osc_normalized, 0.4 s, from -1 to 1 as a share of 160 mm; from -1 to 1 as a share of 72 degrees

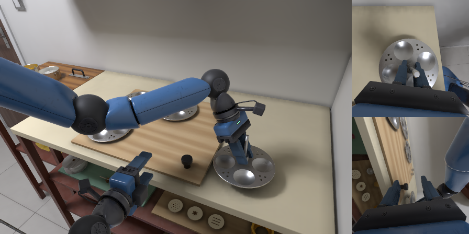R 394 -9 93, 87 47 -18, 15 9 98, 56. L 625 -153 67, 6 -47 -88, -99 -13 0, 21. Base. Camera 188 -410 550, 51 64 -57, 75 -66 -7

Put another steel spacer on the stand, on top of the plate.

[-0.005, 0.002, -0.002, -0.001, 0.000, 0.006, -0.19, -0.004, -0.003, -0.017, 0.000, 0.000, 0.000, 0.22, 0.000, 0.000, 0.000]
